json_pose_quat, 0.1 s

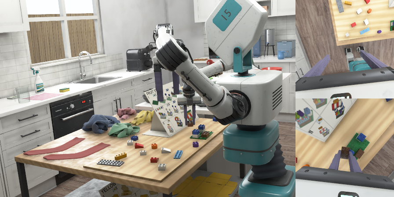R 471 -298 106, 10 -15 -98, -86 -50 -1, 30. L 326 181 371, 0 0 -100, 0 -100 0, 128. Base. Camera -375 1425 657, 53 -82 -20, -85 -53 -8
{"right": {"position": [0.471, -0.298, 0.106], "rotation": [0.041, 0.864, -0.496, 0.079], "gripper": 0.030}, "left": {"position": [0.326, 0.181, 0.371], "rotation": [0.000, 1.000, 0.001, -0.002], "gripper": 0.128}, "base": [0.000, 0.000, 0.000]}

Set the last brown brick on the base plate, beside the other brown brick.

{"right": {"position": [0.442, -0.325, 0.106], "rotation": [0.051, 0.822, -0.562, 0.072], "gripper": 0.019}, "left": {"rotation": [0.000, 1.000, 0.000, -0.001]}}
